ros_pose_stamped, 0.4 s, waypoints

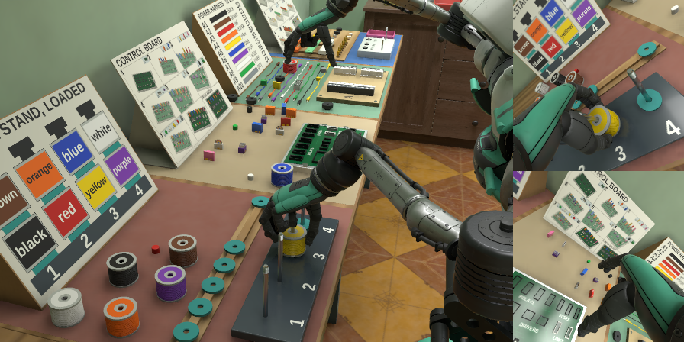R 553 -302 1027, -1 0 -100, 100 -1 -1, 96, tips 15 -12 123, 23 106 124, 6 106 125, -10 40 67, -21 39 60. L 465 225 853, 1 1 -100, -100 -1 -1, 45, tips 15 -16 124, 24 -76 125, 6 -75 125, -10 -43 56, -22 -42 51. Base. Camera 279 1048 1436, 26 -84 -47, -96 -30 0
right_pose: {position: {x: 0.5526, y: -0.3023, z: 1.0268}, orientation: {x: -0.710, y: -0.705, z: 0.001, w: 0.003}}
right_gripper: {position: 0.0960}
right_thumb: {thumb_x: 0.0150, thumb_y: -0.0123, thumb_z: 0.1230}
right_index: {index_x: 0.0233, index_y: 0.1055, index_z: 0.1243}
right_middle: {middle_x: 0.0061, middle_y: 0.1063, middle_z: 0.1253}
right_ring: {ring_x: -0.0100, ring_y: 0.0402, ring_z: 0.0666}
right_little: {little_x: -0.0210, little_y: 0.0387, little_z: 0.0599}
left_pose: {position: {x: 0.4649, y: 0.2247, z: 0.8529}, orientation: {x: -0.710, y: 0.704, z: 0.003, w: 0.007}}
left_gripper: {position: 0.0446}
left_thumb: {thumb_x: 0.0152, thumb_y: -0.0158, thumb_z: 0.1244}
left_index: {index_x: 0.0239, index_y: -0.0757, index_z: 0.1253}
left_middle: {middle_x: 0.0064, middle_y: -0.0752, middle_z: 0.1253}
left_ring: {ring_x: -0.0101, ring_y: -0.0432, ring_z: 0.0555}
left_little: {little_x: -0.0221, little_y: -0.0416, little_z: 0.0506}
base: {forward: 0.0000, left: 0.0000, turn_left: 0.000}

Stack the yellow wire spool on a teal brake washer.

right_pose: {position: {x: 0.5527, y: -0.3024, z: 1.0269}, orientation: {x: -0.710, y: -0.705, z: 0.001, w: 0.003}}
right_thumb: {thumb_x: 0.0149, thumb_y: -0.0120, thumb_z: 0.1231}
right_index: {index_x: 0.0231, index_y: 0.1056, index_z: 0.1243}
right_middle: {middle_x: 0.0059, middle_y: 0.1063, middle_z: 0.1253}
right_ring: {ring_x: -0.0101, ring_y: 0.0405, ring_z: 0.0664}
right_little: {little_x: -0.0207, little_y: 0.0386, little_z: 0.0600}
left_pose: {position: {x: 0.4649, y: 0.2255, z: 0.8725}, orientation: {x: -0.712, y: 0.702, z: 0.003, w: 0.007}}
left_gripper: {position: 0.0505}
left_thumb: {thumb_x: 0.0153, thumb_y: -0.0125, thumb_z: 0.1245}
left_index: {index_x: 0.0241, index_y: -0.0788, index_z: 0.1255}
left_middle: {middle_x: 0.0065, middle_y: -0.0783, middle_z: 0.1256}
left_ring: {ring_x: -0.0102, ring_y: -0.0435, ring_z: 0.0554}
left_little: {little_x: -0.0217, little_y: -0.0416, little_z: 0.0505}
base: {forward: 0.0000, left: 0.0001, turn_left: 0.000}
